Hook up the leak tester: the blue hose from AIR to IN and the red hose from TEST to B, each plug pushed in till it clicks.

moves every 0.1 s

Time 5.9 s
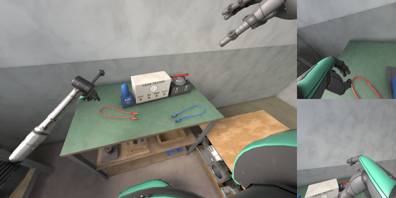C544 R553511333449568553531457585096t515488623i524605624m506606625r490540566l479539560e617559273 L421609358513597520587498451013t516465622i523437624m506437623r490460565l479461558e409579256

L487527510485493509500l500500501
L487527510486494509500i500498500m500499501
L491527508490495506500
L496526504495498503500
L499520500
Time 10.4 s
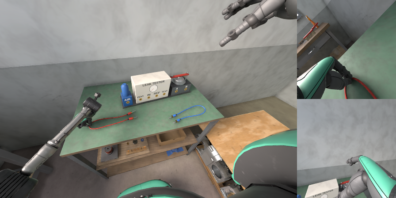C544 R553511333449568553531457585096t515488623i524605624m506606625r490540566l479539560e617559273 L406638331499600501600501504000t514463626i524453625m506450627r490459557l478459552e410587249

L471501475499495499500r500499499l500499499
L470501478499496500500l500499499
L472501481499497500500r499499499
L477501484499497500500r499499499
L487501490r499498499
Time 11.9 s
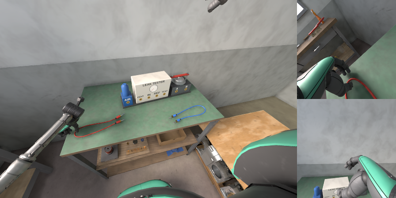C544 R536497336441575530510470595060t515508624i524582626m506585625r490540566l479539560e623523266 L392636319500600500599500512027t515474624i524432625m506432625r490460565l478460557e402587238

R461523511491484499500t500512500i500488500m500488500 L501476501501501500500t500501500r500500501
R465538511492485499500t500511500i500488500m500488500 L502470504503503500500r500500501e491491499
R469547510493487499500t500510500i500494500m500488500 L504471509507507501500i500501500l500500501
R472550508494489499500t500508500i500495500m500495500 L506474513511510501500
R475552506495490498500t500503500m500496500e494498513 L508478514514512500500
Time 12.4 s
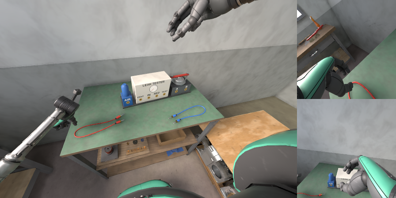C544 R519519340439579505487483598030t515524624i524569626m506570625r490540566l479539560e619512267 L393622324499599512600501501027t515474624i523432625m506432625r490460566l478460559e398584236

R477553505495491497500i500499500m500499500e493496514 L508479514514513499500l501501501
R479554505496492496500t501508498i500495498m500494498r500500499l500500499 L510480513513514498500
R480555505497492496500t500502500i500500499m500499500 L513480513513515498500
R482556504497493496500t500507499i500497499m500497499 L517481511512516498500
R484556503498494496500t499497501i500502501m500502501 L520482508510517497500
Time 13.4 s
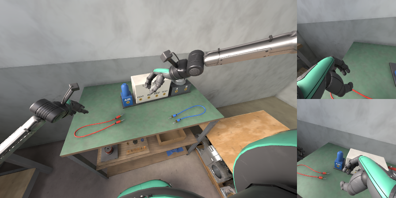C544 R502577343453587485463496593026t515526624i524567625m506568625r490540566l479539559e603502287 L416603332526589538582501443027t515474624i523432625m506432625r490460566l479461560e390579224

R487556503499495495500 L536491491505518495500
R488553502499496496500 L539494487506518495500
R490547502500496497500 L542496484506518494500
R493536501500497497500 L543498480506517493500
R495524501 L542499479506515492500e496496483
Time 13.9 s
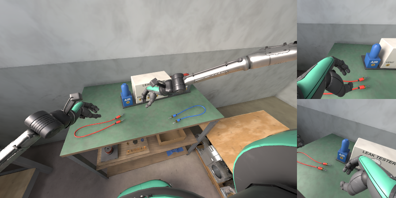C544 R497601344461590481457500590026t515526624i524567625m506568625r490540566l479539559e592511301 L439600324546581536561501420027t515474624i523432625m506432625r490460566l479461560e388578216

R497511500 L534500482504512493500
R499503500 L524501487503509495500
L512501493501505497500
L504500498
hold
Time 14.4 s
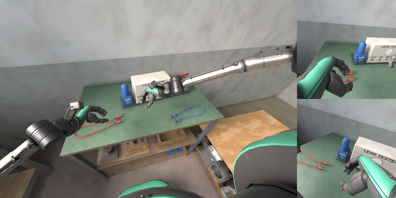C544 R496603344461590481457500590026t515526624i524567625m506568625r490540566l479539559e592514303 L448600320555577533552500414027t515474624i523432625m506432625r490460566l479461560e388577212

hold
hold
B499495500
B498487500
B497477500
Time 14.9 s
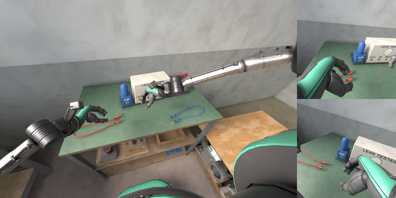C544 R497602344461590481457500590026t515526624i524567625m506568625r490540566l479539559e593514303 L448600320556576533552499414027t515474624i523432625m506432625r490460566l479461560e388577212

B497468500
B496460500
B495454500
B494450500
B494448501
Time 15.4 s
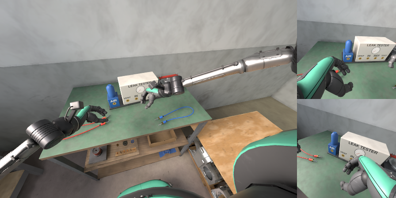C544 R497603344461590481457500590026t515526624i524567625m506568625r490540566l479539559e589514302 L448600320555577533552500414027t515474624i523432625m506432625r490460566l479461560e385577211

B494447501
B494449500
B494452500
B495457500
B496463500
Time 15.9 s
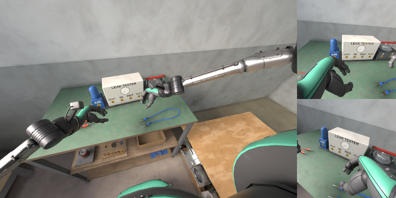C544 R496603344461590481457500590026t515526624i524567625m506568625r490540566l479539559e589514302 L448600320555577533552500414027t515474624i523432625m506432625r490460566l479461560e385577211

R498500499 B497471500
B497480500
B499489500
hold
hold
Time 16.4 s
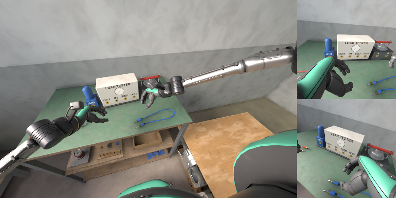C544 R496603344461590481457500590026t515526624i524567625m506568625r490540566l479539559e592514303 L448600320555577533552500414027t515474624i523432625m506432625r490460566l479461560e387577212

hold
hold
hold
hold
hold
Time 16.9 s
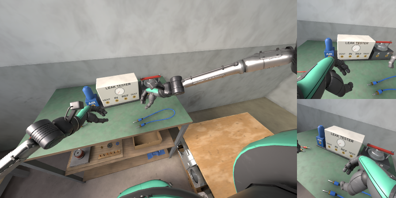C544 R496603344461590481457500590026t515526624i524567625m506568625r490540566l479539559e592514303 L448600320555577533552500414027t515474624i523432625m506432625r490460566l479461560e387577212

hold
hold
R501499500
R505498502501500499500
R511497504503499498500
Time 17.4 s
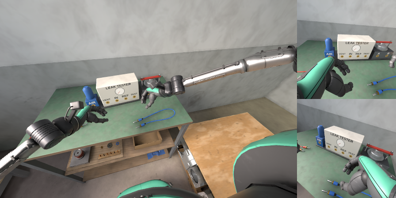C544 R497602345461590482457500590026t515526624i524567625m506568625r490540566l479539559e592514302 L448600320555577533552500414027t515474624i523432625m506432625r490460566l479461560e388577212

R518495507505499497500e512499491
R524492509507499496500e517499487
R531491510508498494500e519499484
R535489510509497493500e520498481
R539489509509497493500e523500477
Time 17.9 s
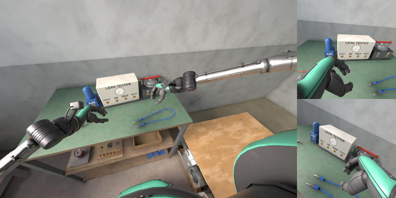C544 R513598351471596494453491588026t515526624i524567625m506568625r490540566l479539559e601513295 L448600320555577533552500414027t515474624i523432625m506432625r490460566l479461560e388577212

R541489507510496493500e526503473
R542490505510496492500e528509470
R540492502509497493500e528517469
R537497500507498494500e527525469
R533502498504499496500e523531471
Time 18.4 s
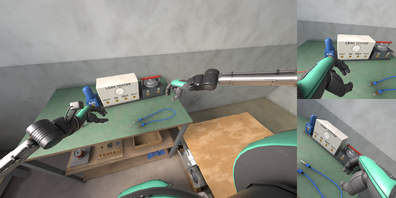C544 R535595353482598508447483583026t515526624i524567625m506568625r490540566l479539559e616520279 L448600320555577533552500414027t515474624i523432625m506432625r490460566l479461560e388577212

R528509497501502498500e517536475
R520514497499505500500e513543480
R511519498496507501500e506548485
R501522498494507502500e500549493
R489524498492507504500e493551500
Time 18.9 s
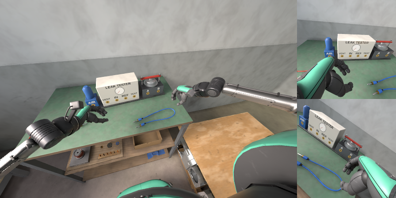C544 R541604351480598504456488589026t515526624i524567625m506568625r490540566l479539559e622543270 L448600320555577533552500414027t515474624i523432625m506432625r490460566l479461560e388578212

R476518499492506505500e486549507
R468519497492504504500r500500501e481546513
R460513498494502503500e478539518
R455509497495501502500e475532521
R453505496496499501500e473526523
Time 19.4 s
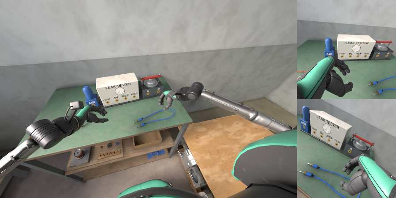C544 R521612349475596492461497592026t515526624i524567625m506568625r490540566l479539559e612566277 L448600320555577533552500414027t515474624i523432625m506432625r490460566l479461560e388577212

R454501495497498501500e473520523
R458498495498497500500e474516521
R463496495499497499500e476511520
R468495495500497499500e479507517
R474496495500498499500e483504514
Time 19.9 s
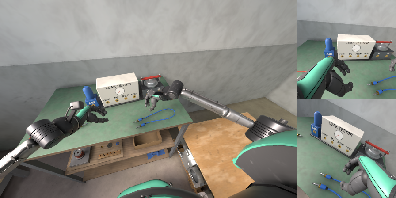C544 R501611346476596488456500590026t515526624i524567625m506568625r490540566l479539559e599573288 L448600320555577533552500414027t515474624i523432625m506432625r490460566l479461560e388577212

R481496496500498499500e487502510
R489497498e492501506
R495499499
hold
hold
hold
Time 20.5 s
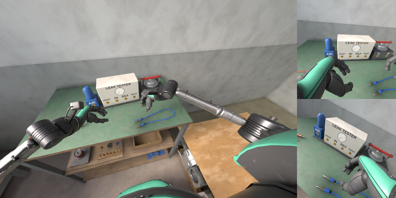C544 R497610345477597488455500589026t515526624i524567625m506568625r490540566l479539559e594574291 L448600320555577533552500414027t515474624i523432625m506432625r490460566l479461560e388577212

R500507500504499494500 L497500494500504500500
R499516501507498488500 L493500489500507500500
R498520501507499487500 L492500487500508500500
R498521501506499490500 L493500489500507500500
R499522500503499494500 L496499493500505500500
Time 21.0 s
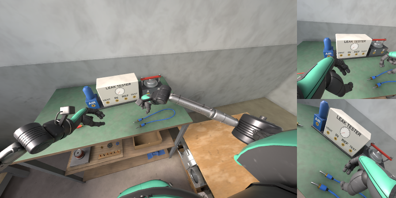C544 R497618346493600497453499588026t515526624i524567625m506568625r490540566l479539559e590577292 L445600315558577527543500410027t515474624i523432625m506432625r490460566l479461560e383569207

R501521500
R501513500 L501500500500500500500
hold
hold
hold
hold
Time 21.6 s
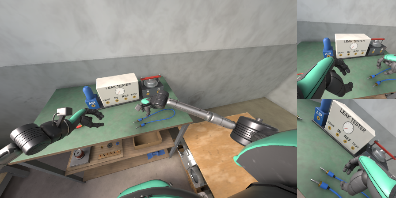C544 R497624346495600498453500588026t515526624i524567625m506568625r490540566l479539559e589578291 L445600315559577527541500409027t515474624i523432625m506432625r490460566l479461560e382568206

R492510498
R483520496500501500500
R480525494
R482523495
R488520497
